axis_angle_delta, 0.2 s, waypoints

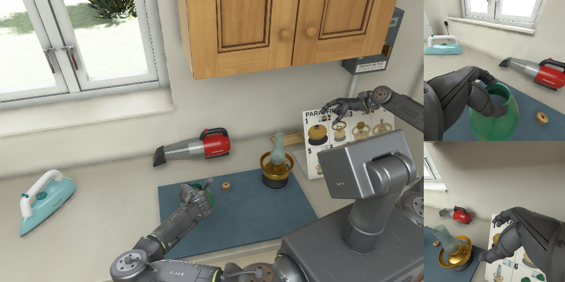R 571 -412 306, 12 69 -71, 98 -18 -1, 67, tips 12 0 104, 20 79 106, 5 79 105, -8 34 55, -18 33 50. L 594 155 156, 46 -56 -69, -78 -63 0, 51, tips 12 -9 105, 20 -72 105, 5 -73 105, -8 -34 49, -18 -33 44. Base. Camera -164 398 1030, 71 -30 -63, -42 -90 -5

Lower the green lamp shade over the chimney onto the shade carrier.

right position: 0.0 -0.1 0.0; rotation: 0.92 0.40 0.03 0.1; thumb: 0.0 0.0 0.0; index: 0.0 0.0 0.0; middle: 0.0 0.1 0.0; ring: 0.0 0.0 0.0; little: 0.0 0.0 0.0
left position: 0.2 -3.1 7.5; rotation: 0.01 0.02 -1.00 3.5; gripper: 3.6; thumb: 0.2 -2.2 -0.4; index: -0.1 1.1 -0.1; middle: 0.0 1.2 -0.2; ring: 0.0 0.0 0.0; little: 0.0 -0.1 -0.1
base: 0.0 0.0 0.0
